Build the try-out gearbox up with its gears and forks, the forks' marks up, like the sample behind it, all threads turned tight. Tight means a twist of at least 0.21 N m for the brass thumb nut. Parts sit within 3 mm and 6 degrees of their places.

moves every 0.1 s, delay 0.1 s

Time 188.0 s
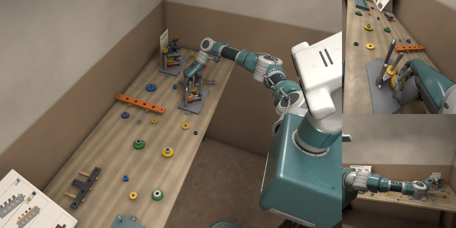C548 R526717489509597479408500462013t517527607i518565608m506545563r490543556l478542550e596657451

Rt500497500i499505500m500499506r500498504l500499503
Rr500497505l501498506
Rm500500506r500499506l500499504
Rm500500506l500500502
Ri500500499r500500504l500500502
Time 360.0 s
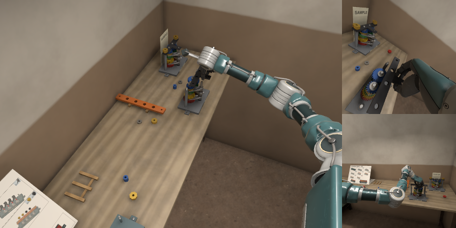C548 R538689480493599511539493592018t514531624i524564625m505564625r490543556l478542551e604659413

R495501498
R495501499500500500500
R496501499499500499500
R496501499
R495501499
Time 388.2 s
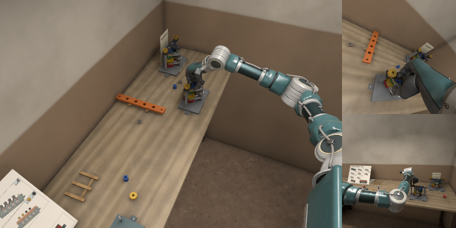C548 R523693470500600500431499572015t515524624i515566624m507543574r490541566l479539560e612656414

R488500491
R491498488i500503500
R487498488t506503500
R482499491t507505500i500501500
R492499489501499500500t507509499
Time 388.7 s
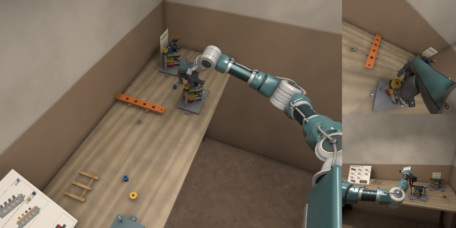C548 R514693468500600500429500571023t511518625i515569625m507543574r490541566l479539560e604659413

R512500483501498500500t505511499
R526499484500498500500t500504499
R524498495t498499500
R516498505
R514500510i499495499
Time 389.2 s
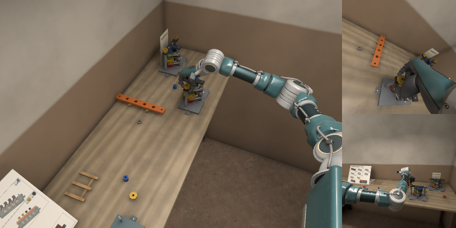C548 R517693462500600501427499568017t517527624i516574626m507543574r490541566l479539560e611658413

R516500510t499499500i499492499
R519500509i499489499
R509500510500499500500i499485498
R488499515500497500500i501486498
R475499511i500497500
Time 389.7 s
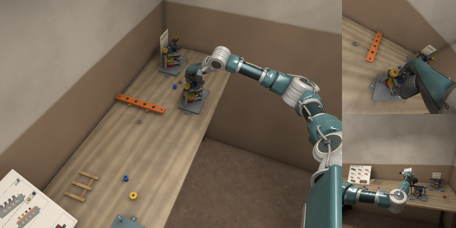C548 R524693468500600501427499568016t515525624i515569625m507543574r490541566l479539560e616656413

R478500499i500503501
R488499490i500504501
R492498487i500503500
R488499487t506503501
R482499490t507505500
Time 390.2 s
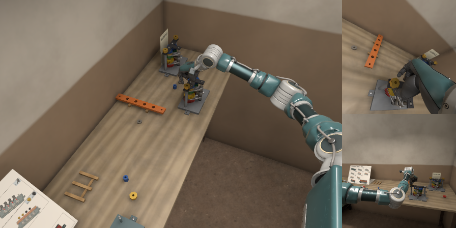C548 R516693469500600500425500567020t510521624i515568625m507543574r490541566l479539560e605659413

R491500489500499500500t507507500
R513500483500497500500t505510499e524493502
R527499486501497500500t500504499
R525498497t498500500
R515499505t497498500
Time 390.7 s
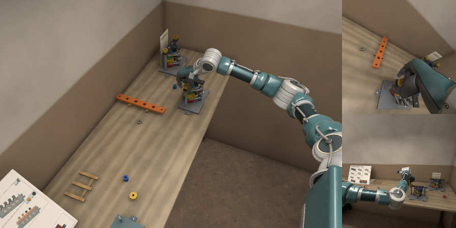C548 R516694462500600501423500564014t518527624i515569625m507543574r490541566l479539560e610657413

R513500511
R516500512i499493499
R519499510i499489499
R516499505i500486498
R508499500500500500500i501487498
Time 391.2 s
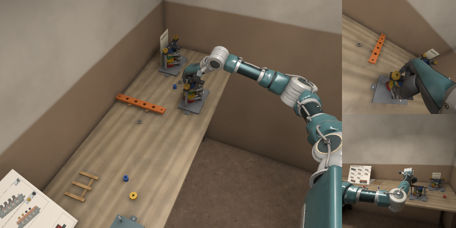C548 R523694467500600501423499564020t515525624i514576626m507543574r490541566l479539560e616655414

Ri500498500
Ri500503501
Ri500504501
hold
R499498500
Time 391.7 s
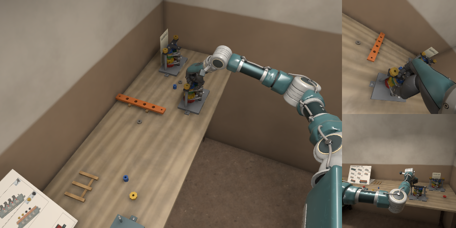C548 R524694467500600501423500564016t515525624i515568625m507543574r490541566l479539560e617654413

R487499507500498500500
R475500513500497500500
R476500504
R485499492
R492498486
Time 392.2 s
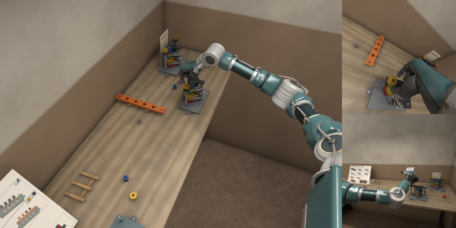C548 R517694471500600500421500562018t513523624i515569626m507543574r490541566l479539560e606658413

R490498486t505502500
R485498488t507504500
R485499489500499501500t508506500
R503500486500498501500t507510499
R523500484500497500500t502508499
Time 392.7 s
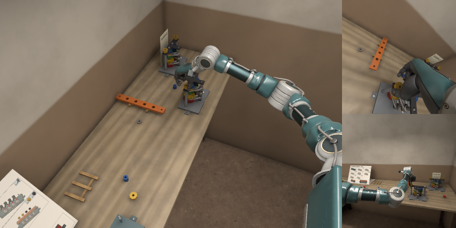C548 R511694466500600501421500561021t516520625i515569626m507543574r490541566l479539560e603659413

R528498492t498501500
R519498503t497498500
R512499510
R513499513
R517500512i499492498
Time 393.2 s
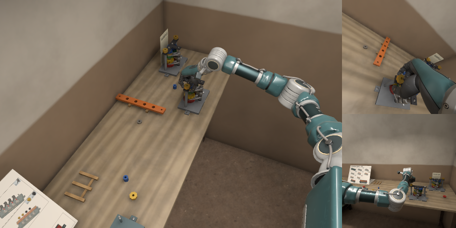C548 R518694463499600500419499558019t516525624i516575626m507543574r490541566l479539560e613657413

R516500510i499488498
R498499511500499500500i500487498
R477498512500497500500
R473500502i500501500
R483500491i500503501
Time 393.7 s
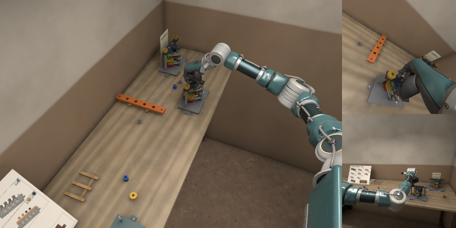C548 R520694471499600500418500557015t515524624i515566625m507543574r490541566l479539560e609658413

R493499486501500500500
R492499485
R486499487t506504500
R485499489t506506500
R503499487500498501500t506509500
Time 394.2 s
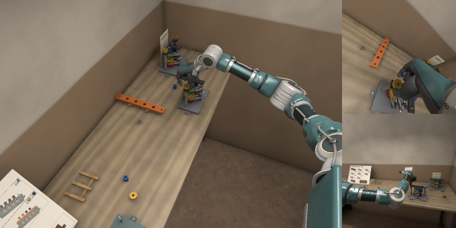C548 R514694466500600501417500556023t512518625i515569626m507543574r490541566l479539560e604659413

R524500486500497500500t503508499
R529499494500498500500t499501500
R519498503t497498500
R511499510
R512500514i499495499
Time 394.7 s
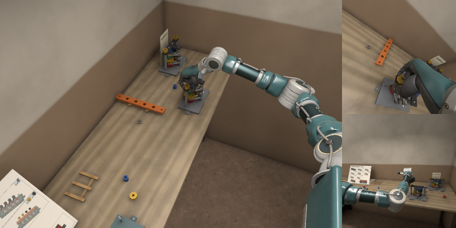C548 R518694462500600500415499553017t516526624i516574626m507543574r490541566l479539560e612657413

R516500513i499492499
R516499511i499489498
R497499511500499500500i500487498
R477499511501497500500i501491498
R473500501i500500501
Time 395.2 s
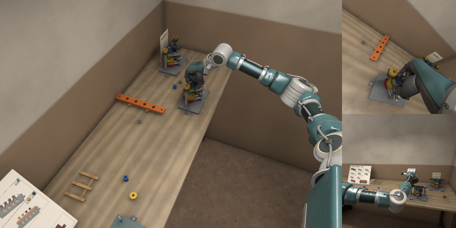C548 R524694470500600500416499554016t515525624i515568625m507543574r490541566l479539560e613657413

R484500490i500503501
R493498485500500500500i500504501e500499500
R493499485t505503500
R487498486t507504500
R486499487500499501500t508506500
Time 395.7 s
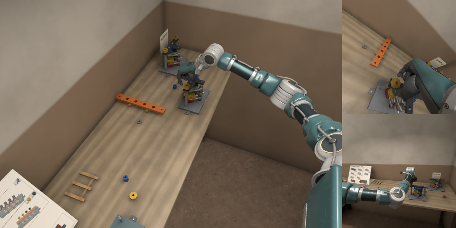C548 R515694468500600501414500551021t509520625i515569626m507543574r490541566l479539560e605658413

R502499484500498501500t510509499
R523500486500497500500t505509499
R528499496t499502500
R519498506t497499500
R511499511500500500500t497498500
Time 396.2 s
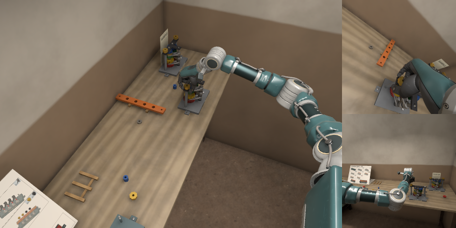C548 R518694462500600501412500548015t518527624i516571626m507543574r490541566l479539560e612657413

R512500514t498498500i498496499
R516500515i498495499
R519500516i498493499
R516499511i499487498
Ri500487498
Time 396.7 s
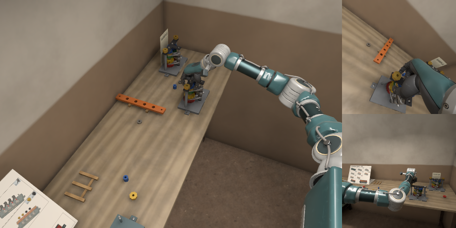C548 R522694468500600500412499547021t515524624i514577626m507543574r490541566l479539560e614656413

R499498496i500498500
Ri500502501
Ri500503501
Ri500502500
Ri500502500
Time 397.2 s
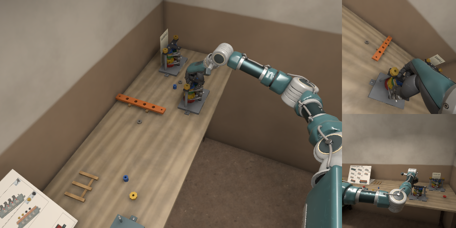C548 R524694469500600501412500548016t515524624i515567625m507543574r490541566l479539560e615656413

R499499498i500502500
R499499498
hold
hold
R485499504500498500500i500501500
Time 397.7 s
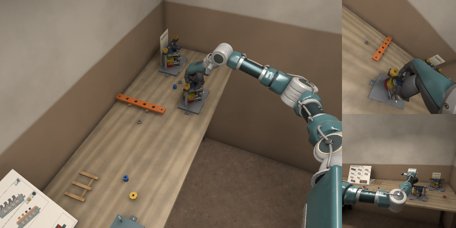C548 R524694469500600500412500548017t515524624i515569625m507543574r490541566l479539560e615656413

R471499508500497500500
R473500500
R487499490501499500500i500499500
R495498485
R493499485t505506500
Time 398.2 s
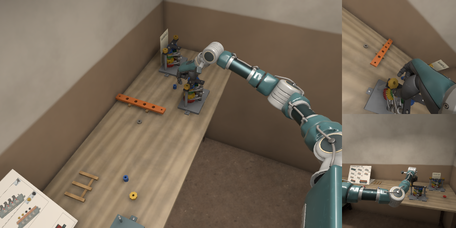C548 R515694470500600500411500546022t511520625i515570625m507543574r490541566l479539560e604659413

R488499486t506507499
R487499486t508509499
R503499485500498501500t509512499
R524500487500497500500t505512498
R529499497t500501500
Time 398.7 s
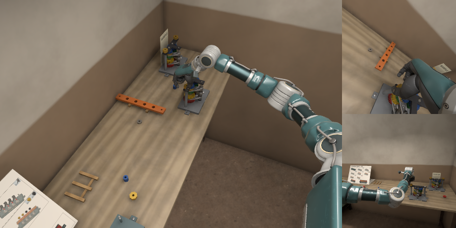C548 R511694463500600501410499544016t517525624i515569625m507543574r490541566l479539560e604660413

R519498506t497497501
R509499511
R510499514t498497500
R515499517i498497499
R516499519501501500500i497496499
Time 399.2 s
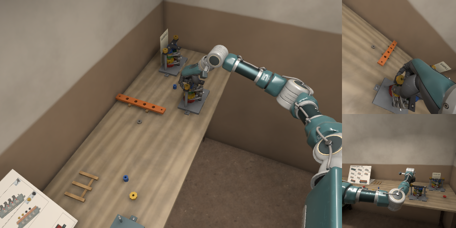C548 R518694463499600500409500541017t516525625i518572626m507543574r490541566l479539560e611658413

R501500521501500499500
R479499510500498499500i499488498
R473498496i500497499
R483498486501499500500i500501500
R494498484
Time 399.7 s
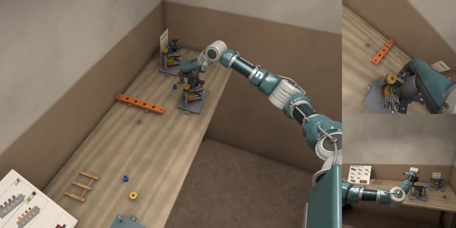C548 R516694471500600500408500540016t515524624i515567625m507543574r490541566l479539560e603659413

R494498484
R489499484t508504501
R488499486t506507500
R504499487500499500500t506510499e513496501
R525500490500497500500t502508499
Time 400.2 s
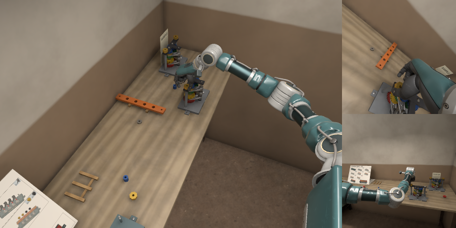C548 R512694464500600501408500539020t516521625i515569625m507543574r490541566l479539560e603660413

R529499499t499501500
R518498507t498498500
R509499512t498497500i500499500
R509499515i499497500
R514499517t499499500i498496500
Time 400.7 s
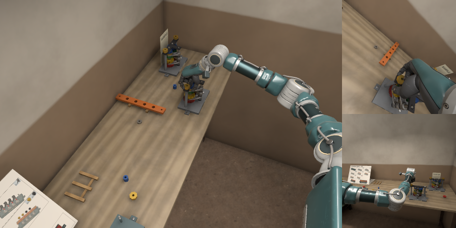C548 R519694463499600500407499536017t516525624i516572626m507543574r490541566l479539560e611657413

R514500519i498495499
R497500516500500499500i499489498
R476499507500497500500i500490498
R473498494i500499500
R485498486
